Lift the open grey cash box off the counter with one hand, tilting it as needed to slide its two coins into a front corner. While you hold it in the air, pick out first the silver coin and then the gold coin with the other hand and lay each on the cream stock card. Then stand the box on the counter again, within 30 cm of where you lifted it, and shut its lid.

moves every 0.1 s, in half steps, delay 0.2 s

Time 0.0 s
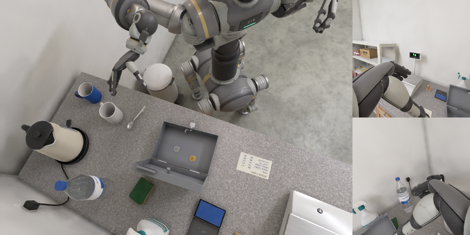C568 R442644328513555418402493481080t513490603i518589604m503590605r489590602l476588586e420645433 L567625359440563450457527586081t513510603i518411604m503410605r489410602l476412586e654640398

hold
Lm500502500
Li498500500m500516499r500509501l500502501
Li497500500m500537488r500536496l502520506
Li496500500m501546468r502554473l505545497
Li497500500m502535463r502544457l506551473
Lm501515474r502520462l504532460
Ll501510469
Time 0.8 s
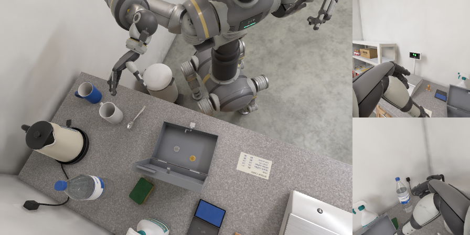C568 R442644328513555418402493481080t513490603i518589604m503590605r489590602l476588586e420645433 L567625359440563450457527586065t513510603i514411604m504455584r490458587l480447589e654640398

Lm500501494l500500488
Li500501500r500499496l500500496
R499506498502500499500t500503501i500497501m500496500r500496500l500497501 L499502496499502498500t500497501i500504501
R500514494504502499500t500505501i500495501m500495500r500495500l500496502e491506484 L498506492501504496500t500493502i500506502
R499532484509506495500t500508501i500492501m500492500r500492500l500495503e480518460 L495512483502510491500t500480504i500517503m500500498r500500498l501500498
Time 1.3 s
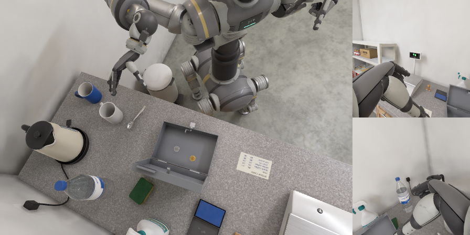C568 R442644328513556418402493481080t513490603i518589604m503589605r489590602l476588586e420645433 L567625359441563450457527586059t513511603i513414605m505464563r492467557l482468551e654640398

R499552475514508492500m500495500r500495500l500494503e475520445 L490518474502518485500t500499500i500500499m500500499r500500499l501500500
R499574469520510490500t500506500i500494500m500493500r500494500e481504443 L486528460504524478500t500501499i500498497r500499500
R499590463524514489500t500505500i500496500m500495500r500495500l501494503e487490437 L484534453502530472500t500503496i499495495m500500501r500500501l500500501
R500604458527516486500t500507500i500494500m500493500r500493500l500493502e488488426 L482542447499534469500t500496493i500502493
R498610452529516485500t500509500i500492500m500491500r500491500l500490502 L481548439497538470500t500494493i500504494
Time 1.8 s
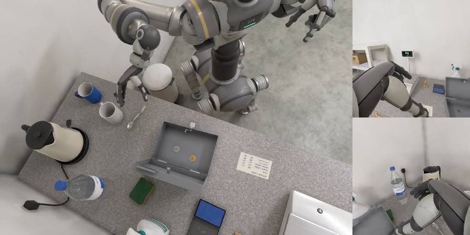C568 R441658322511565425401502487067t513500605i518579606m503579605r490580602l476579590e415648422 L564630352443572461475530592048t513503605i513421605m505464562r492466555l483468550e653644395

R496610453531516484500t500510500i500490500m500490500r500490500l500490500 L481552437495540470500t500494491i500506491
R497610457531516484500t500511500i500489500m500489500r500489500l500493499 L482554439491538469500t500495493
R499608456529516485500t500502500i500496500m500496500r500495500l500499498 L485556436487538471500t500493493i500506494
R499606454527516486500t501512498i500494499m500496499r500495500l500499499 L484560434485540471500
R498594459525514486500t500499500i500498500m500498500r500499500 L486562433481538472500t500496497i500504498
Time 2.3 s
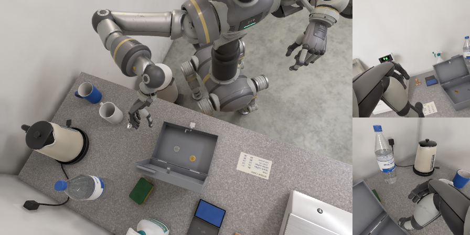C568 R441689310512582444402518505040t513513605i518565606m503566605r490566602l477564592e413648400 L559645336456586475519536591035t513494594i513429594m505464563r492466556l482468550e650656386

R496578468522512489500t500502500i500496500m500496500r500496500l500497500 L487562435480534475500t500496499i500503499
R498556480515508493500t500503500i500498500m500499500 L490556445481530479500t500496499i500503499
R500536487509504495500t501522495i500489498m500495499r500498500 L492548454482524482500t501488498i502511497m500500498r500500498l500500498
R500516494t499500500i500499500m500499500 L496536468486518488500t500499500i500502500m501500500r500500499l500499500
Rt500502500i500498500m500498500 L498522480491510492500t501496500i501505500m500500499l500500499
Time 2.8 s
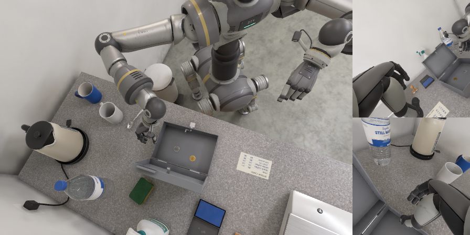C568 R441711302515590459405525520030t513518604i518561605m503562605r490561602l477563592e414656381 L556661318468591473555541573024t513486590i513435591m505464563r492466556l482468550e646667379

R500500500500500500500t499490502i500505501m500501501 L499512490494504495500t500504501i499496502m500500501r500500501l500500501
Rt500495501 L499504498498502499500
hold
L500500500
L500500500
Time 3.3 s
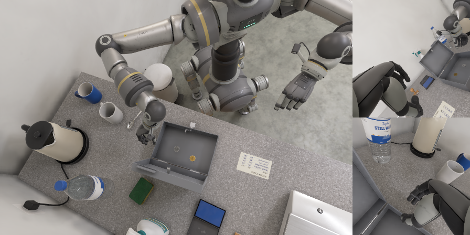C568 R441712301516590460406526521029t512519604i518560605m503561605r490561602l477563592e414657380 L556665314471591469562542566021t514484590i513437592m505464562r492467555l482467550e644671377

R501506496
R502516491
R503534489
R504550486
R503558489500502500500
R502560493
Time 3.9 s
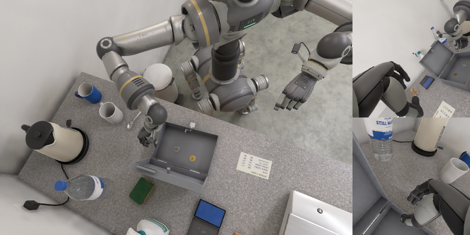C568 R441716300516590460406526521030t512518605i518561605m503561606r490561602l477563592e414658378 L556665314471591469562542566022t514485590i513436592m505464562r492466556l482467550e645671377

R501556498
R500548500
R501536502
R500522500
R500512500
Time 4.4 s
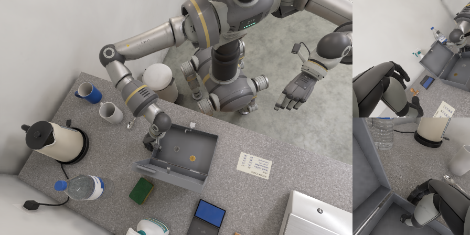C568 R442732298516590460406526521030t512518605i518561605m503561606r490561602l477563592e415663373 L556665314471591469562542566022t514485590i513436592m505464562r492466556l482467550e645671377

hold
hold
R502506499t500503500i500498500m500497500r499500501l500498500
Rt500505500i500495500m500495500r499497501l500495500
Rt500505500i500495500m500495500l500495500
Rt500505500i500495500m500494500r499497501l500495500
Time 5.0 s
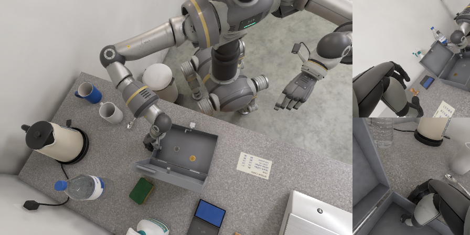C568 R441733298515590460406525522029t513519605i518560605m503560605r490559601l477562592e416663372 L556666314471591469562542566022t514485590i513436592m505464562r492466556l482467550e645671377

Rt500504500i500494500m500495500r500497501l500495500
Rt500504500i500494500m500494500r500497501l500495500
Rt500504500i500494500m500494500r500497501l500495500
Rt500505500i500494500m500494500r500497501l500495500
Rt500505500i500494500m500494500r500496501l500495500
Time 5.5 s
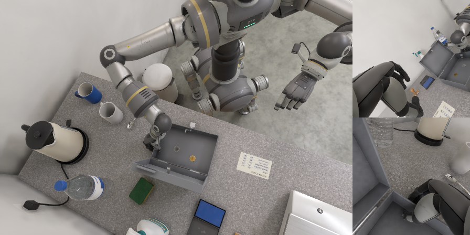C568 R441734298515590460406526521013t513526605i518551606m503551606r490552601l477554592e416663372 L556665314471591469562542566022t514485590i513436592m505464562r492466556l482467550e645671377

Rt500505500i500494500m500494500r500496500l500495500
Rt500505500m500499500r499496500l500495500
Rt500502499i500497499m500498499r499495500l500495500
Rt502519492i499488495m500493496r500492500l500494500
Rt505533480i498480489m501488493r501491498
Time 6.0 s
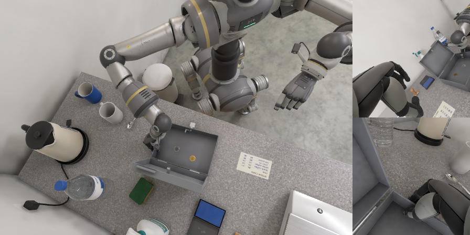C568 R441734298516590460406526522001t513531605i518545606m503545606r490546602l476546592e416663372 L556665314471591469562542566022t514485590i513436592m505464562r492466556l482467550e645671377

Rt507541471i497475485m501486492r502493497
R504500499i497477486r502493497
R504494499499500498500r502493497
R504488499499500496500r501493497l501499500
R501476498496500493500l502498499
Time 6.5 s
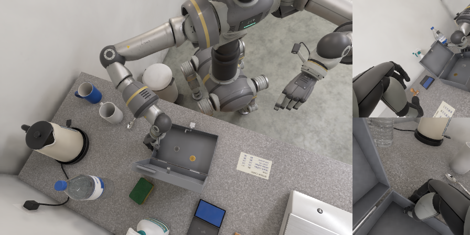C568 R441734298515591460406525521000t513533604i518543605m505543605r490542603l476541592e416663372 L556665314471591469562542566022t514485590i513436592m505464562r492466556l482467550e645671377

R500460500495500489500r501492496l502497499
R501448502494500487500
R504444501493498485500
R515440502495496483500r503489495l501498499e492484530
R527434506495492483500
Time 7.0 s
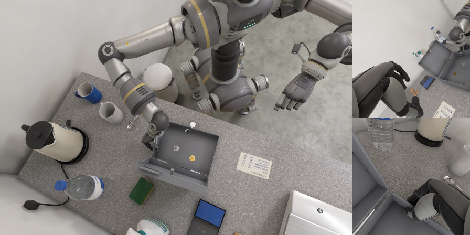C568 R442728298519589460407529521000t513532604i518544605m504546606r488544603l477540592e415660375 L556665314471591469562542566022t514485590i513436592m505464562r492466556l482467550e645671377

R540440507495486485500
R552448507496482487500
R562452506497478489500
R564454506497478490500
R562456506497478490500t507539473r502489494
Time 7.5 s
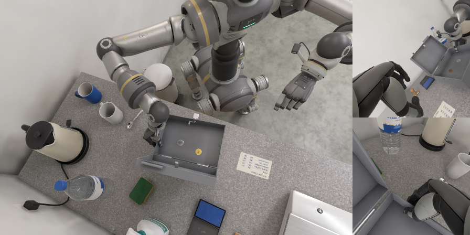C568 R450714299528587461407535511000t513533604i518544606m505546606r489544603l477540592e414659377 L556665314471591469562542566022t514485590i513436592m505464562r492466556l482467550e644671378

R560458505499480490500
R552462505499482490500
R541470504499486490500
R526476503498490488500i497476487r500490494
R515484502
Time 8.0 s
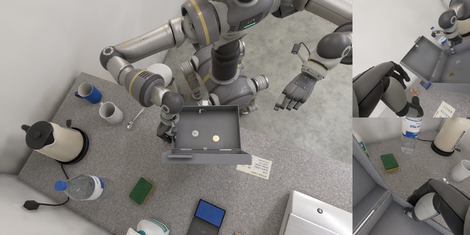C568 R467704301535588467406534493000t513533604i518544605m505545606r491544603l477540592e416663371 L556665314471591469562542566022t514485590i513436592m505464562r492466556l482467550e644671378

R507490502
hold
hold
hold
Rr504489494
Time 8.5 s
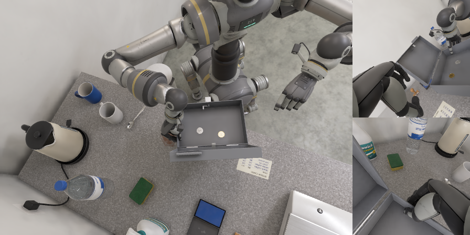C568 R471701301537587468407535488000t513533604i518544606m504546606r488544602l477540592e417665368 L556665314471591469562542566022t514485590i513436592m505464562r492466556l482467550e645671378

hold
R503494503
Rr500492495
hold
hold
R499492502498498486500
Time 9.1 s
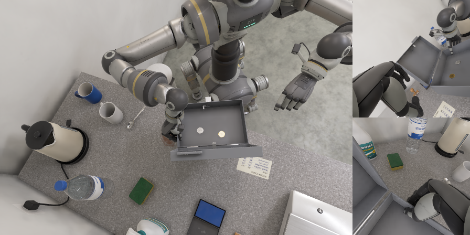C568 R471701301537587468407535488000t513533604i518544606m504546606r490544602l477541592e417665368 L556666314471591469562542566022t514485590i513436592m505464562r492466556l482467550e645671378

R499492502496498480500
R497494503492500473500
R497494503488500466500
R497496505486500460500
R497496505486500460500
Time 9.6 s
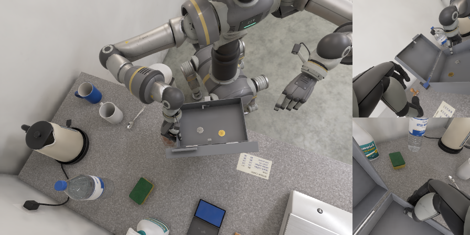C568 R471701301545582464411543486000t513533604i518544606m504546606r489545601l476541592e416662372 L556666314471591469562542566022t514485590i513436592m505464562r492466556l482467550e645671378

R495496506484498461500
R497496503485498463500
R497496503491500469500
R499496502496500478500
R501496502498500486500t509539474i498477487l502495498
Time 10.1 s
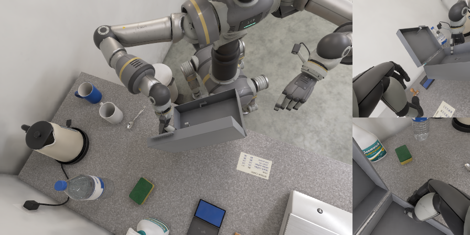C568 R471701301564561454425562477000t512533604i518543606m504546606r489545602l476542593e413654387 L556665314471591469562542566022t514485590i513436592m505464562r492466556l482467550e645671378

hold
R501494504
hold
R501494502505500496500
R501494502509500502500
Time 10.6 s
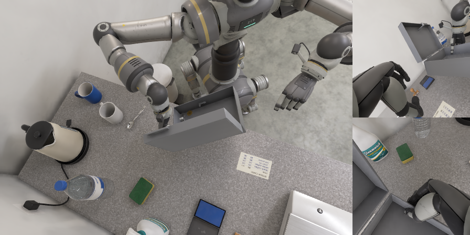C568 R471701301567558453427564476000t512532604i517543606m504546606r489546602l476543593e412653390 L556666314471591469562542566022t514485590i513436592m505464562r492466556l482467550e644671378

R502494501514500511500
R504492501516500518500 L498500501
R504490501517500522500 L489498499503502497500
R504490499520502523500 L474498497506504492500
R504490499520502523500 L448498495512508486500e457462461
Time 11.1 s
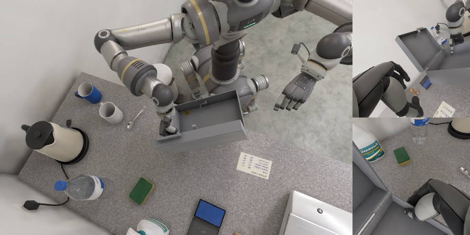C568 R471701301558569458419556481000t512532604i517543606m504546606r489546602l476542593e413655384 L556666314471591469562542566022t514485590i513436592m505464562r492466556l482467550e644671377

R504492499517500522500 L428498490518510482500
R504492499517500522500 L419496489519512480500
R504490499517500520500 L424496490519512480500
R504490499512500513500 L443496492514508485500
R502490501507500504500 L465498496508504491500
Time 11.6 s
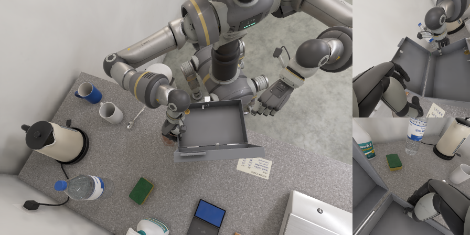C568 R471701301531591472405529489000t513532604i517544606m504546606r489545601l476541592e418666366 L539665312484598485573522565022t514485590i513436592m505464562r492466556l482467550e630662366

L485498500503502495500
R503492503502500491500
L499498502
R500492500 L501500502
hold
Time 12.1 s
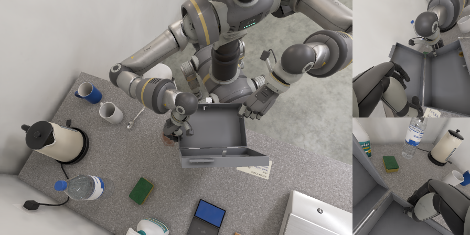C568 R471701301522595477403520491000t513533604i517544606m504546606r489544601l477540592e422672358 L533665311490599491576514563022t514485590i513436592m505464562r492466556l482467550e620657361

hold
L501498504
L501498504
hold
hold
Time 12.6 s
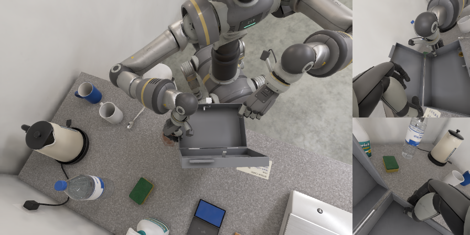C568 R471701301522595477403520491000t513533604i517544606m504546606r489544601l477540592e422672358 L533665311490599491576514563022t514485590i513436592m505464562r492466556l482467550e620657361

R501494502502500493500e497486505
R502494501503500497500e498482501
R502492501503500497500e500482500
R502490501503500497500e500480500
R504492501506500498500e503474495
R504492501506500498500e499470498
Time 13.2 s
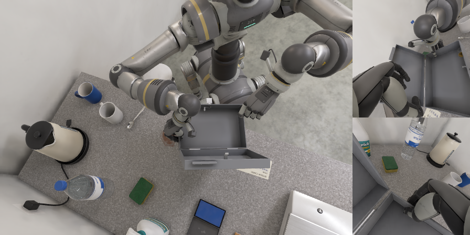C568 R472701301518596479402516491000t513533604i517544606m504546606r489544601l477540592e423670356 L533665311490599491576514563022t514485590i513436592m505464562r492466556l482467550e620657361

R502488499503500497500t508538475i498476486r502493497e499468502
R500486500502500493500e499472504
R501488502503500491500e501476504
R500488500502500493500e504476501
R498488501495500485500t507538475r500495497e496488514
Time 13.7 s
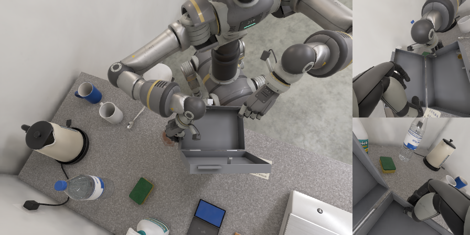C568 R472702301511598484401510492000t514533604i518544606m504546606r490544601l477539592e425663354 L533665311490599491576514563022t514485590i513436592m505464562r492466556l482467550e620657361

R495490504481500458500
R492492507473500439500
R490490509475500445500
R495492506482500460500t506537476i497475486m500484491
R499494502489500472500
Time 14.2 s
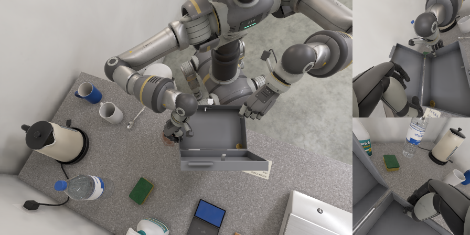C568 R472702301528593475404527490000t515533603i518545606m504546606r490544601l477540592e420665362 L533665311490599491576514563022t514485590i513436592m505464562r492466556l482467550e620657361

R498492501494500481500
hold
R499492502498502488500
hold
hold
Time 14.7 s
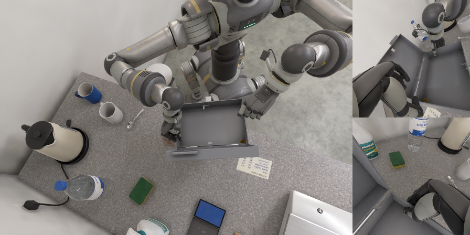C568 R471701301542584467409540487000t514533603i518544606m504546606r490545601l477540592e416671370 L533665311490599491576514563022t514485590i513436592m505464562r492466556l482467550e620657361

R499494502498500486500
R499494504496500480500
R497494505493500477500r501495498l502496498
R497492503492500475500
R497494503492500475500
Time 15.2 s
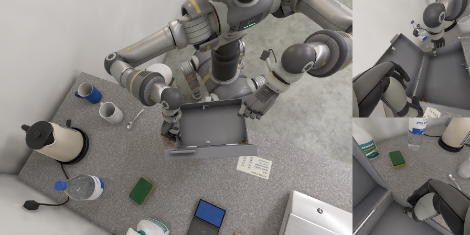C568 R471701301545582465411544487000t514533603i518544606m504546606r490545601l476541592e416672371 L533665311490599491576514563022t514485590i513436592m505464562r492466556l482467550e620657361

R499494502493500477500
R499494504498500488500
R501492504503500495500
R501494502498498486500
R497496503492500475500t506537477l503495498
